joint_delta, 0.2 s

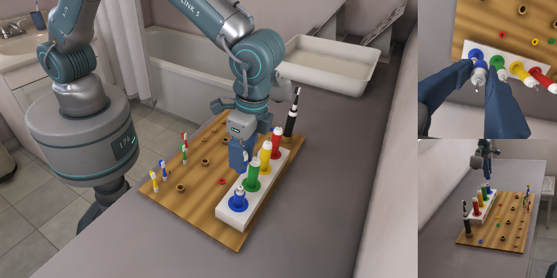R joints 16 37 83 2 60 0, 628 -170 194, 0 3 -100, 30 95 3, 27. Torso joints 189. Camera 666 -603 616, -21 73 -65, 96 28 0

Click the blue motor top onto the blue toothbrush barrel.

R516530483500483484473
